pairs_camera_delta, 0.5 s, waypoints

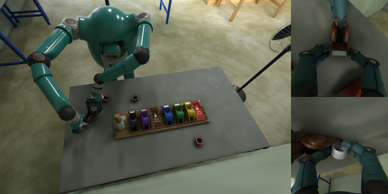R -407 188 854, -11 46 88, -27 84 -47, 29, tips 0 -26 143, 12 14 142, -12 26 146. L -361 96 901, -33 89 33, -89 -41 21, 38, tips 0 27 145, 12 -28 146, -12 -28 146. Base. Camera 879, 3 -50 -87

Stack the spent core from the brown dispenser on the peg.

R: position x=-4 y=-19 z=-56 grip=-1 thumb thumb_x=+0 thumb_y=-1 thumb_z=+2 index index_x=+0 index_y=+6 index_z=+3 middle middle_x=+0 middle_y=-7 middle_z=-1 | L: position x=+1 y=+1 z=+1 rotation rx=+0.3 ry=-0.2 rz=-0.1 grip=-15 thumb thumb_x=+0 thumb_y=-23 thumb_z=-8 index index_x=+0 index_y=+20 index_z=-6 middle middle_x=+0 middle_y=+19 middle_z=-5 | base forward=+0 left=+0 turn_left=+0.0
